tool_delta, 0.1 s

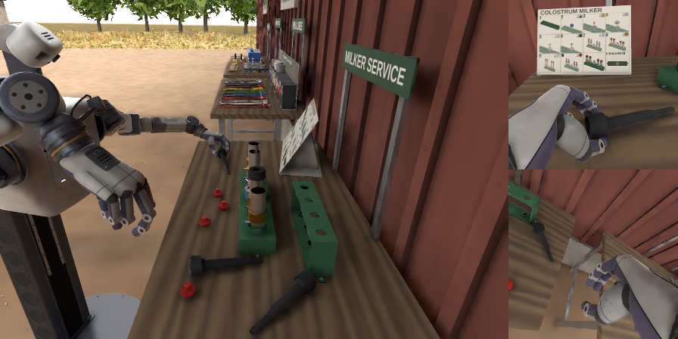R -203 306 431, -1 100 -1, 98 1 -22, 24, tips 15 27 124, 24 66 125, 6 67 125, -10 40 66, -21 39 59. L -153 608 1471, 34 76 -56, -94 26 -23, 36, tips 14 -19 124, 24 -70 125, 7 -70 124, -9 -41 60, -21 -40 55. Base. Camera 641, 1 43 90, 100 -1 0

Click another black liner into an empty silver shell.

R500500500t500500500i500501501m500500500r500500500l500500500 L504498495500500500484t503477495i499511498m499508499r499500497l500500498
